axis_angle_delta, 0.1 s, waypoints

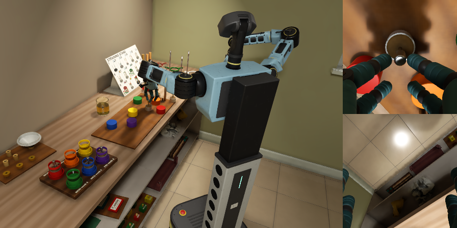R 394 -265 284, 0 0 -100, 0 100 0, 112, tips 19 -66 131, 19 66 131, -19 66 131, -19 -66 131. L 596 179 92, -1 1 -100, 98 17 -1, 16, tips 19 16 131, 19 -17 131, -19 -17 131, -19 17 131. Base. Camera -860 782 927, 76 -40 -51, -43 -90 6

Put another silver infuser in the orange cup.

right position: 0.0 0.1 0.0; rotation: -0.48 -0.87 0.00 0.1
left position: 0.0 0.0 -0.6; rotation: 0.48 -0.87 -0.08 0.4; gripper: 0.9; thumb: 0.0 -0.4 0.0; index: 0.0 0.5 0.0; middle: 0.0 0.4 0.0; ring: 0.0 -0.4 0.0
base: 0.0 0.0 0.0
